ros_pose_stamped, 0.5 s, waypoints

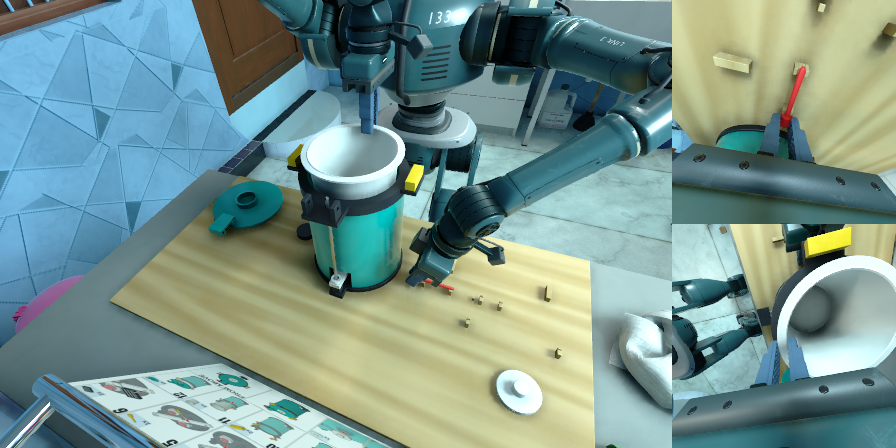R 354 7 277, 7 0 -100, 100 0 7, 13. L 456 133 29, -1 -38 -93, 100 -2 0, 12. Base. Camera 874 213 583, -62 -36 -70, -42 90 -9
right_pose: {position: {x: 0.3536, y: 0.0065, z: 0.2774}, orientation: {x: 0.706, y: 0.708, z: 0.024, w: 0.022}}
right_gripper: {position: 0.0128}
left_pose: {position: {x: 0.4562, y: 0.1326, z: 0.0294}, orientation: {x: 0.700, y: 0.688, z: -0.137, w: 0.134}}
left_gripper: {position: 0.0124}
base: {forward: 0.0000, left: 0.0000, turn_left: 0.000}

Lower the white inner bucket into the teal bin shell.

right_pose: {position: {x: 0.3544, y: 0.0054, z: 0.2565}, orientation: {x: 0.706, y: 0.708, z: 0.025, w: 0.024}}
right_gripper: {position: 0.0003}
left_pose: {position: {x: 0.4561, y: 0.1327, z: 0.0294}, orientation: {x: 0.700, y: 0.688, z: -0.137, w: 0.134}}
left_gripper: {position: 0.0002}
base: {forward: -0.0001, left: 0.0001, turn_left: 0.000}
